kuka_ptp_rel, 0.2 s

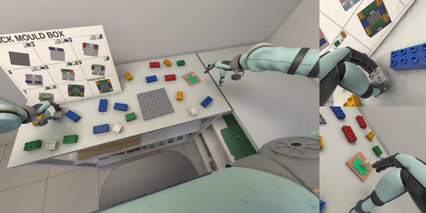R joints 36 104 -47 115 92 -35 26, 453 -400 107, -1 0 -100, 96 29 -1, 81, tips 13 -10 103, 20 89 104, 6 89 105. L joints 33 83 -47 112 60 -48 61, 481 362 20, 0 1 -100, -99 11 0, 28, tips 13 -20 104, 20 -60 105, 5 -60 105. Torso joints 223. Base. Head -15 53. Camera 139 -20 528, 46 -16 -87, -26 -96 4

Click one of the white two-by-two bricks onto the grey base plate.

L: PTP_REL {A1 0.64, A2 1.23, A3 0.33, A4 0.93, A5 1.61, A6 -0.57, A7 -0.04}
L: GRIP(11.4)
L: SET_thumb({thumb_x 1.8, thumb_y -12.2, thumb_z -6.4})
L: SET_index({index_x 0.0, index_y 7.3, index_z -2.1})
L: SET_middle({middle_x -0.9, middle_y 7.2, middle_z -2.7})
